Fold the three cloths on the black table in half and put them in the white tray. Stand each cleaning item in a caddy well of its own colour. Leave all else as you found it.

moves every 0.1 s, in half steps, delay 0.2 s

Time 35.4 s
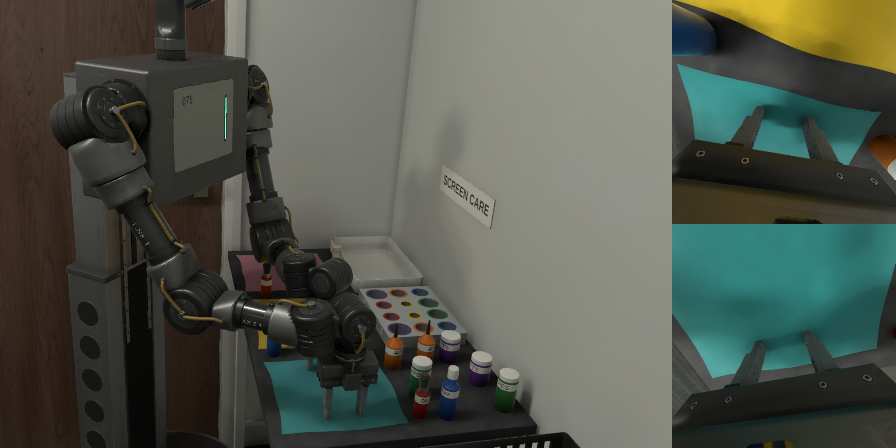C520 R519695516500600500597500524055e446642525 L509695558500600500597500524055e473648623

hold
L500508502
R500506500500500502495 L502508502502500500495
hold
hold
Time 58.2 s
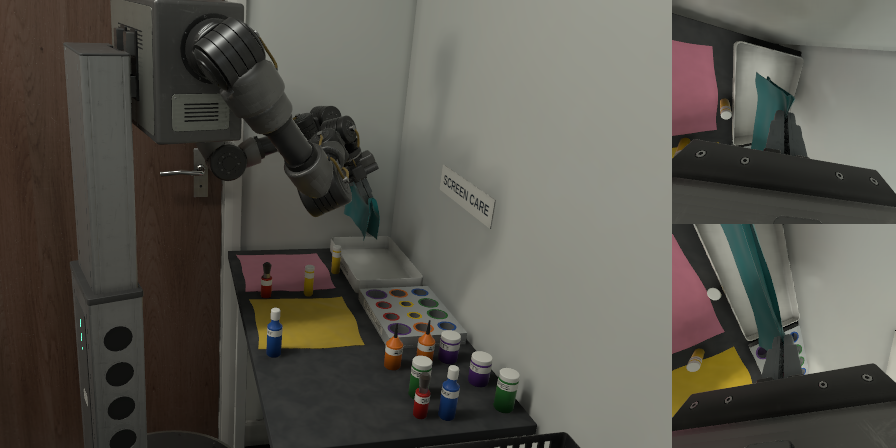C520 R536634670546588511586453520003e502602589 L526634712545589511586453521003e435612673

R551514518 L551514515
R553514516 L551514515501498498500
R551514515 L550514517
R550514517 L548514515
R548512515 L547512514
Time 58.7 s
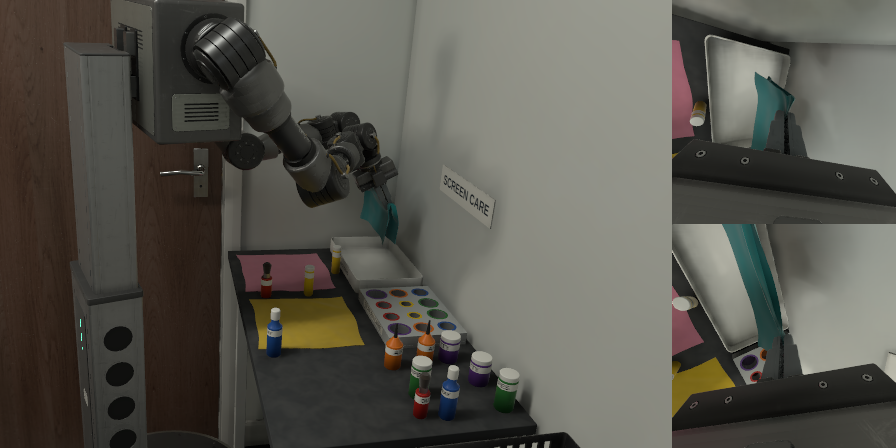C520 R550638675546588511586453521003e501599595 L540638716545588511586453521003e446604675

R542512514500498500500 L542512514
R536510512 L533510512
R526506509 L526506509
R516502505 L518502506
R509500502
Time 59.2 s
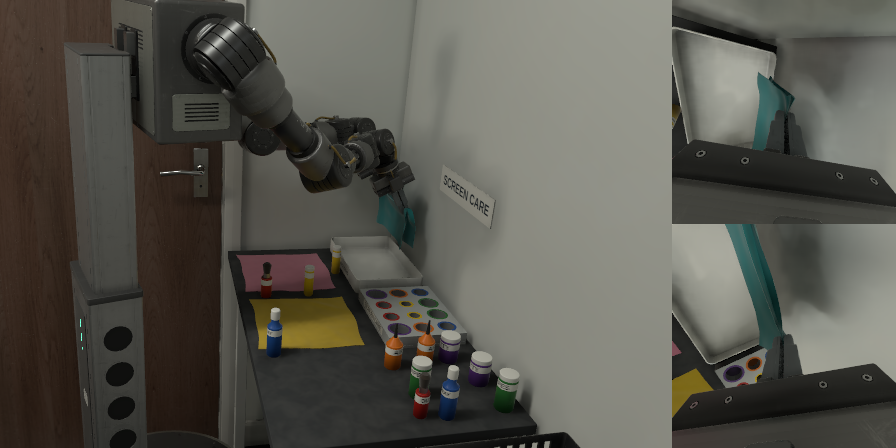C520 R561642678545588511586453522003e503593602 L551642719545588512586453521003e456595678

hold
L498500499
hold
hold
hold
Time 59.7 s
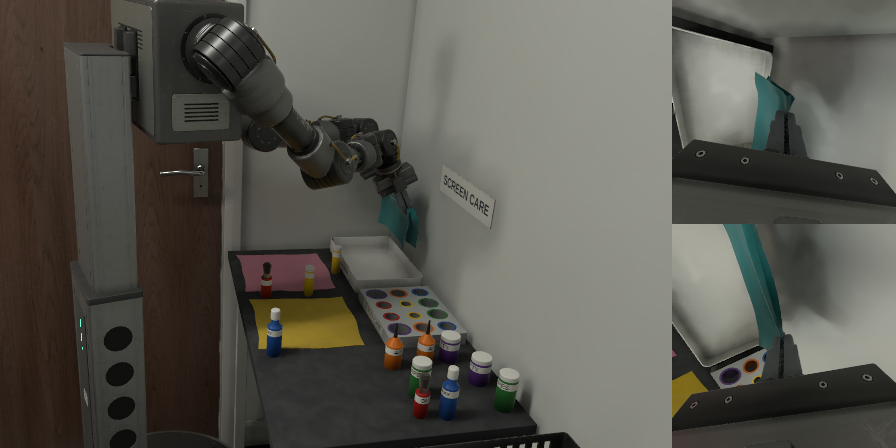C520 R563642679546588511586453521003e503592603 L553642720546588512586453521003e458593679

R500504500 L500504500
R500514500e497514500 L500514500e500514503
R500530500e497532500 L500528500e499532502
R500544500e497544500 L500544500e500544500
R500552500e499544502 L500554500e500544500
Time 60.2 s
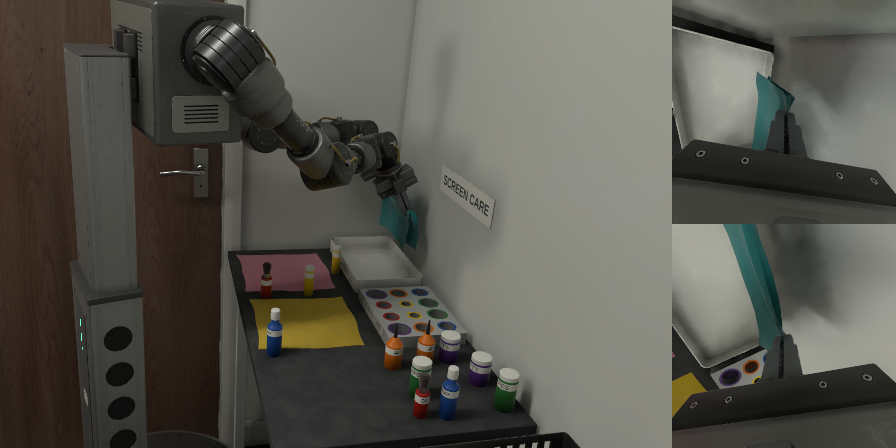C520 R563644679546588511586453522003e503593603 L553644720546588512586453521003e458594680

R500550500e499542502 L500550500e500542500
R500544500e500542500 L500544500e500540500
R498540499e500542500 L500540500e500540500
R498538499e500540500 L500538500e500540500
R500538500e500540500 L500538500e500540500
